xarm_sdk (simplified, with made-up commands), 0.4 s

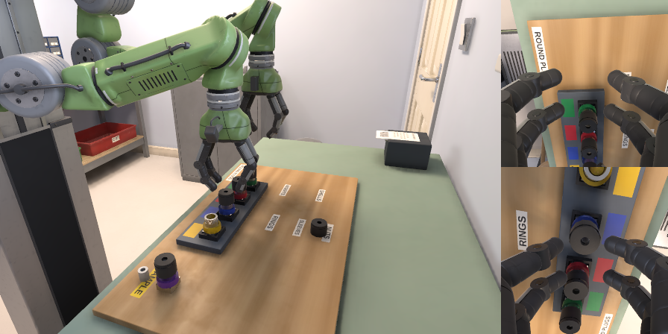R 482 9 96, 0 0 -100, -98 -18 0, 36, tips 18 -26 146, 18 26 147, -18 26 147, -18 -26 147. L 483 216 142, 0 0 -100, 100 -7 0, 41, tips 19 28 146, 18 -29 147, -18 -28 147, -18 28 147. Base. Camera 729 -501 374, -33 85 -40, 94 35 -2
right.set_servo_cartesian([482.2, 9.1, 95.8, -180.0, -0.2, -79.5])
right.set_gripper_position(246)
right.move_thumb(18.3, -26.3, 146.4)
right.move_index(18.4, 26.2, 146.5)
right.move_middle(-18.4, 26.2, 146.6)
right.move_ring(-18.4, -25.9, 146.7)
left.set_servo_cartesian([483.2, 216.2, 141.9, -179.8, -0.1, 86.1])
left.set_gripper_position(276)
left.move_thumb(18.7, 28.3, 146.3)
left.move_index(18.4, -28.6, 146.6)
left.move_middle(-18.4, -27.6, 146.6)
left.move_ring(-18.4, 27.8, 146.5)
base.move(0.0, 0.0, 0.0)

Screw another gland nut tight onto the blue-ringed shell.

right.set_servo_cartesian([469.8, -0.5, 92.4, -180.1, 0.0, -28.0])
right.set_gripper_position(247)
right.move_thumb(18.3, -26.5, 146.9)
right.move_index(18.4, 26.5, 147.0)
right.move_middle(-18.4, 25.7, 146.0)
right.move_ring(-18.4, -25.8, 146.8)
left.set_servo_cartesian([483.3, 216.1, 141.8, -179.7, -0.1, 86.1])
left.set_gripper_position(277)
left.move_thumb(19.1, 28.6, 146.6)
left.move_index(18.4, -29.0, 146.8)
left.move_middle(-18.4, -27.3, 146.8)
left.move_ring(-18.4, 27.9, 146.5)
base.move(0.1, 0.1, 0.0)
